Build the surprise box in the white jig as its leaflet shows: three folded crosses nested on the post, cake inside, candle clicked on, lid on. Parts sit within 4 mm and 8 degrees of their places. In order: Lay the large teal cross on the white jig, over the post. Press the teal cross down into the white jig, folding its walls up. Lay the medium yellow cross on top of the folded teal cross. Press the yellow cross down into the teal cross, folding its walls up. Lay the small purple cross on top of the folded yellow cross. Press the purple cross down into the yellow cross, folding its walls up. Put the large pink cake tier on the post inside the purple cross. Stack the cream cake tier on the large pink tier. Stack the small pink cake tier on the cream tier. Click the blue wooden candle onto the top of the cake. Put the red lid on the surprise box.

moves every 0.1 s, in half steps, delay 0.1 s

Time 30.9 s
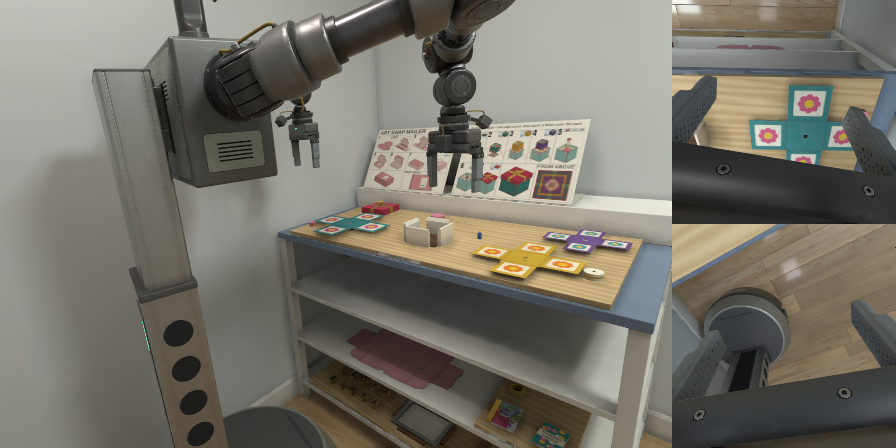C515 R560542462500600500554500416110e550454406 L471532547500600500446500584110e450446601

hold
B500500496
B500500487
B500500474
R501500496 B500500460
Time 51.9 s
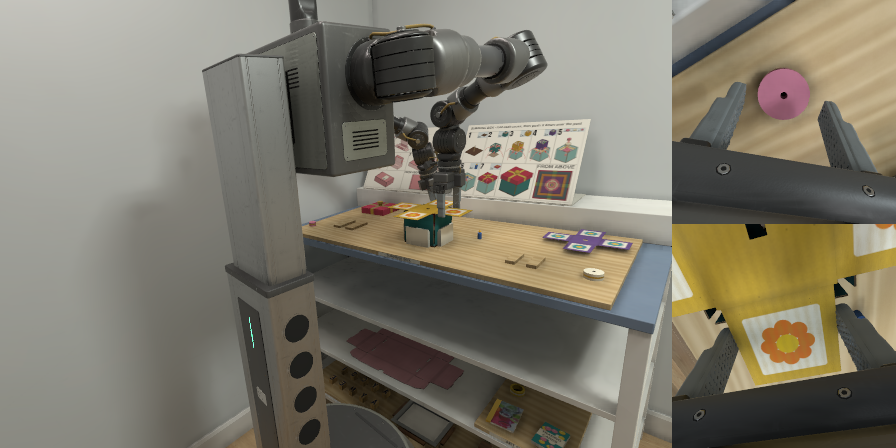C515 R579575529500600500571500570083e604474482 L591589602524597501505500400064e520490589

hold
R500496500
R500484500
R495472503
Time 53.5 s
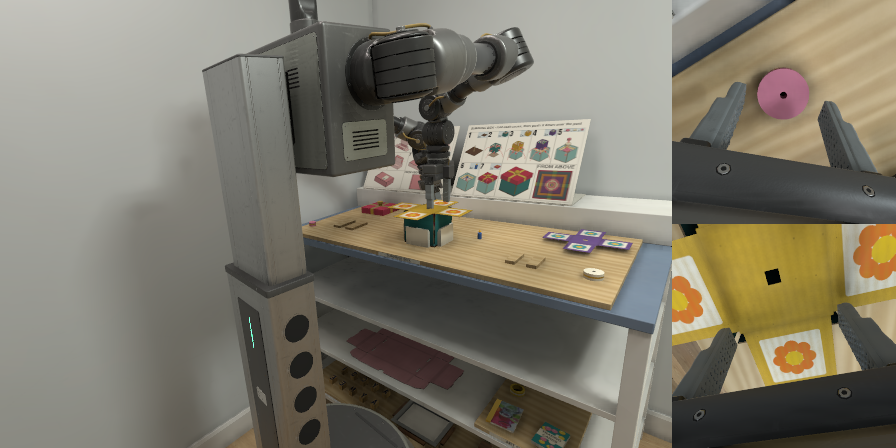C515 R571569536500600500571500570081e599471488 L591588602524597501505500400064e520490589

R465522536500500500460e462514540
R475534524 L500500500
R490542508500500500500
R500546500
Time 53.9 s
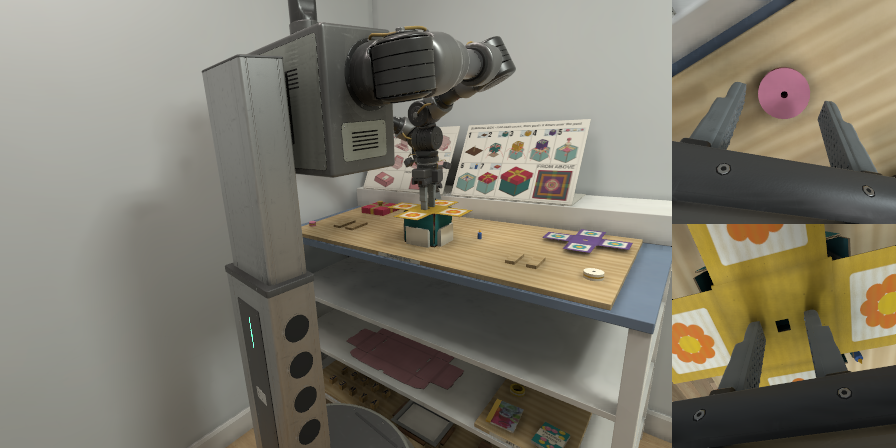C515 R566573542500600500571500570034e592474495 L590588602524597501505500400064e520490589

R500554498
R500562498
R500562500
R500560500
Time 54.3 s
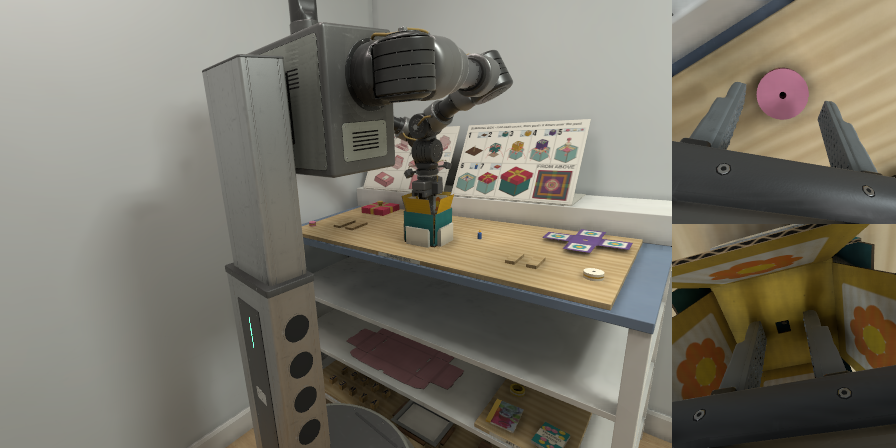C515 R566583542500600500571500570034e591481496 L591589602524597501505500400064e520490589

R500556498
R500546498
R500532500
R500518500
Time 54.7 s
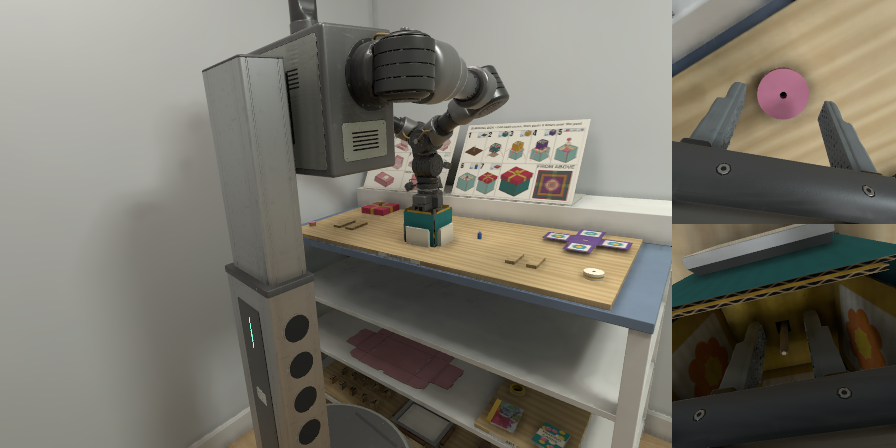C515 R566594542500600500571500570034e590489497 L591588602524597501505500400064e520490589

R500506500
hold
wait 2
R500482500500500498516
R500458500e507464497
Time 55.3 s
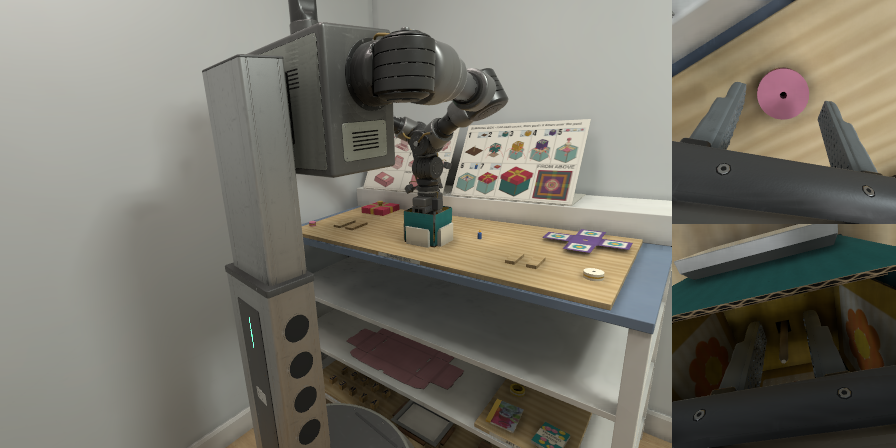C515 R566595542500600500571501570034e589491497 L591588602524597501505500400064e520490589

R502418500e511432498
R500394500
R500394500
R505416497500502500500
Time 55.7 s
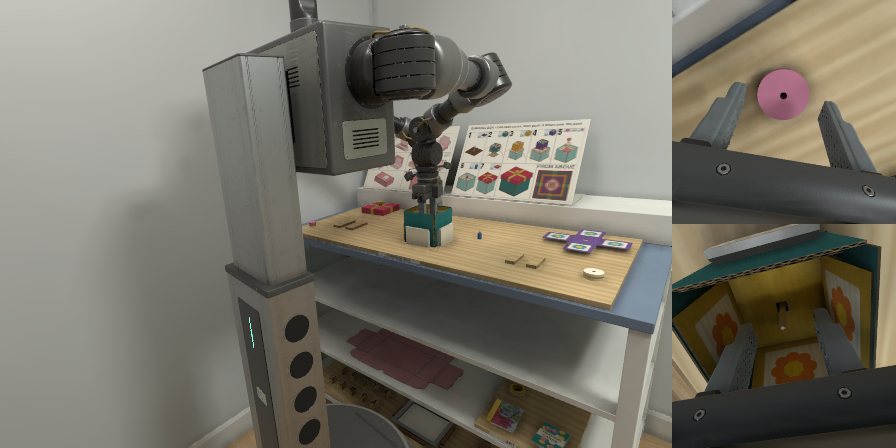C515 R566581542501600500571500570050e591480496 L591588602524597501505500400064e520490589

R527446485500514500500
R559468470502528500500
R591492450502544498500
R616508437502554498500e569504415
